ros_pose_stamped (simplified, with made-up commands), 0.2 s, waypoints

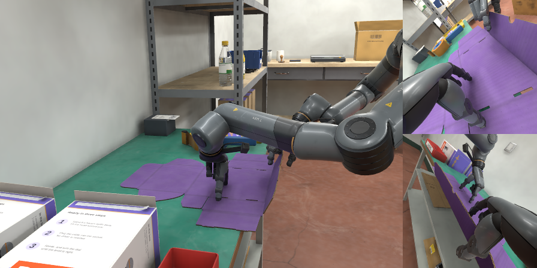R 456 -45 802, 21 19 -96, 70 65 28, 46, tips 17 4 123, 27 89 124, 6 44 75, -13 40 67. L 603 147 777, 1 0 -100, -16 99 0, 59, tips 17 4 124, 28 -98 126, 6 -44 66, -13 -42 59. Base. Camera 365 1070 1199, 29 -92 -27, -96 -29 -3
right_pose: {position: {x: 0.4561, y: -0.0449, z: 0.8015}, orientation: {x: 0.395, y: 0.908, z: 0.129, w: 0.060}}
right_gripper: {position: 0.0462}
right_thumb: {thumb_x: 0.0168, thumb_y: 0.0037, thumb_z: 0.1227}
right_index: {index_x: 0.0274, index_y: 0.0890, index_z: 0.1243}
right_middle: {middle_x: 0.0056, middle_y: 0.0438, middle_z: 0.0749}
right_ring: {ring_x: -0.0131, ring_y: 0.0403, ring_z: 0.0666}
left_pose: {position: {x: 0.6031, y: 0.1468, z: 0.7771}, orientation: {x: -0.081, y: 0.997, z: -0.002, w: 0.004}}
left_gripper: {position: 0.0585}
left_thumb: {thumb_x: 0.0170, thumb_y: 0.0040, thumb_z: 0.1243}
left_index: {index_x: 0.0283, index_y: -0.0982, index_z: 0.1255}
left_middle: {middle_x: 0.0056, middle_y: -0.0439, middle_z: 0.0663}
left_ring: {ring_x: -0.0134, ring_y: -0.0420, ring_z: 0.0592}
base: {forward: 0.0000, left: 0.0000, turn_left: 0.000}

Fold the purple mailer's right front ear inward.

right_pose: {position: {x: 0.4680, y: -0.0690, z: 0.8054}, orientation: {x: 0.352, y: 0.926, z: 0.129, w: 0.049}}
right_thumb: {thumb_x: 0.0164, thumb_y: 0.0035, thumb_z: 0.1223}
right_index: {index_x: 0.0273, index_y: 0.0889, index_z: 0.1243}
right_middle: {middle_x: 0.0056, middle_y: 0.0445, middle_z: 0.0749}
right_ring: {ring_x: -0.0131, ring_y: 0.0395, ring_z: 0.0667}
left_pose: {position: {x: 0.6014, y: 0.1490, z: 0.7647}, orientation: {x: -0.080, y: 0.997, z: 0.007, w: 0.001}}
left_gripper: {position: 0.0435}
left_thumb: {thumb_x: 0.0170, thumb_y: -0.0030, thumb_z: 0.1253}
left_index: {index_x: 0.0283, index_y: -0.0902, index_z: 0.1265}
left_middle: {middle_x: 0.0056, middle_y: -0.0449, middle_z: 0.0663}
left_ring: {ring_x: -0.0134, ring_y: -0.0420, ring_z: 0.0582}
